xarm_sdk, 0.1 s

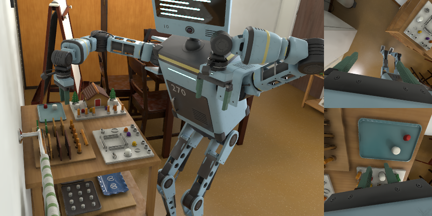R 534 -390 75, -1 0 -100, -2 -100 0, 35. L 316 295 289, 0 0 -100, 0 -100 0, 110. Base. Camera 1170 905 740, -64 -64 -43, -73 68 8
right.set_servo_cartesian([534.3, -389.7, 75.2, -179.8, 0.5, -1.4])
right.set_gripper_position(270)
left.set_servo_cartesian([315.6, 294.8, 288.7, 180.0, 0.1, 0.0])
left.set_gripper_position(850)
base.move(0.0, 0.0, 0.0)

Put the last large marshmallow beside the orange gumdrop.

right.set_servo_cartesian([550.6, -435.9, 67.0, -180.2, 0.3, -1.4])
left.set_servo_cartesian([315.8, 294.8, 289.5, 180.0, 0.0, 0.0])
base.move(-0.1, 0.0, 0.0)
